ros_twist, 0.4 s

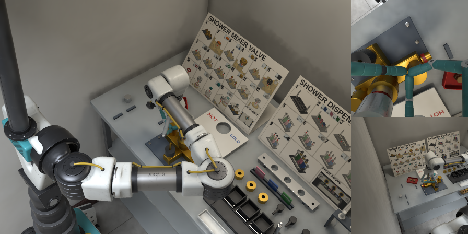R 485 -126 64, 0 0 -100, 89 45 0, 3, tips 0 -12 168, 5 2 168, -6 3 168. Camera -202 -833 1417, 43 44 -79, 75 -66 4

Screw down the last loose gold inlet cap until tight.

twist: {linear: {x: -0.003, y: 0.000, z: -0.003}, angular: {x: 0.00, y: 0.00, z: 0.00}}
gripper: {position: 0.000}
thumb: {thumb_x: 0.000, thumb_y: 0.016, thumb_z: 0.000}
index: {index_x: 0.000, index_y: 0.000, index_z: 0.000}
middle: {middle_x: 0.002, middle_y: -0.002, middle_z: 0.000}
